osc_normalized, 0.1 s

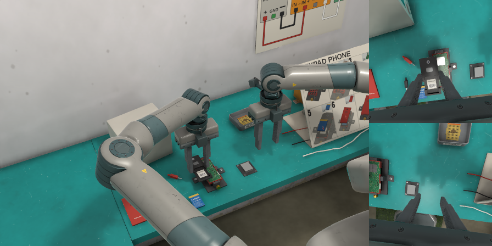R 644 -75 94, 0 0 -100, 7 -100 0, 56. L 653 167 70, 0 0 -100, 7 -100 0, 47. Camera -277 481 1097, 73 -22 -65, -33 -94 -6

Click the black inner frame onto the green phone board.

[-0.001, -0.003, 0.000, 0.000, 0.000, 0.000, 0.13, 0.004, -0.024, -0.036, 0.000, 0.000, 0.000, 0.42]
